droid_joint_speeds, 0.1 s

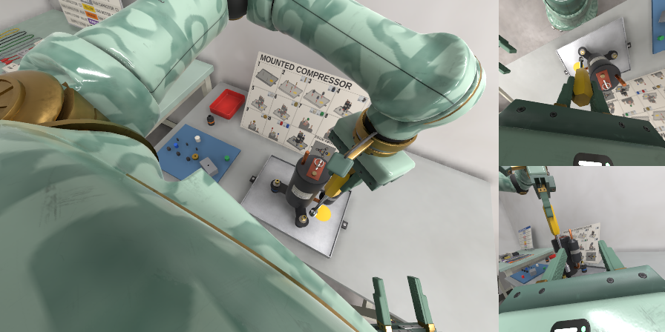R joints -34 11 3 113 150 -62 74, 293 -161 215, 68 69 25, 71 -70 1, 60. L joints 102 21 -96 118 126 -101 105, 344 41 325, 0 0 -100, 38 92 0, 28. Torso joints 403. Base. Head 44 59. Camera 94 47 664, 37 36 -86, 69 -72 0

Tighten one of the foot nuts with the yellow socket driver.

[0.00, 0.00, 0.00, 0.00, -0.01, 0.00, 0.00, 0.45, -0.02, 0.04, -0.01, 0.01, -0.03, 0.00, -0.03, 1.00, 0.001, 0.000, 0.000, 0.00, 0.00, 0.00]
